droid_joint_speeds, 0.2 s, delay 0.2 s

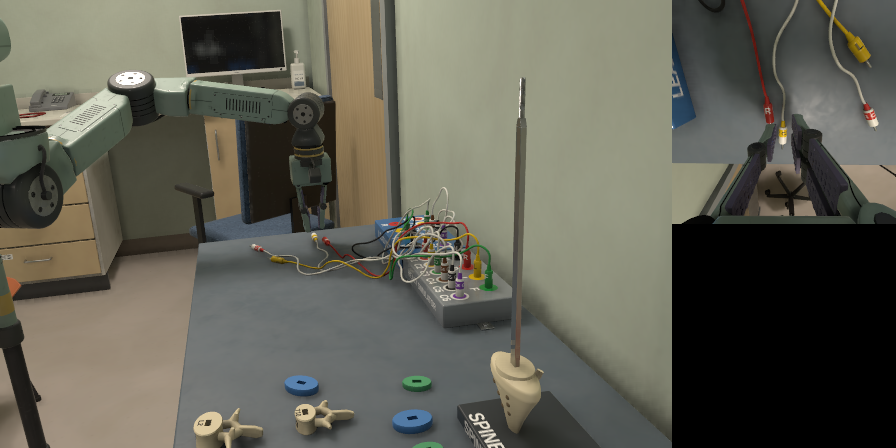R joints -67 110 101 87 73 82 72, 744 244 813, 0 7 -100, -100 -1 0, 19. Torso joints 569. Base. Camera 608 -1082 1221, 13 94 -30, 99 -16 -6

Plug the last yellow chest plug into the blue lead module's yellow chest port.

[-0.03, -0.08, 0.06, -0.11, 0.06, -0.04, 0.14, 0.84, 0.000, 0.000, 0.000, 0.00]
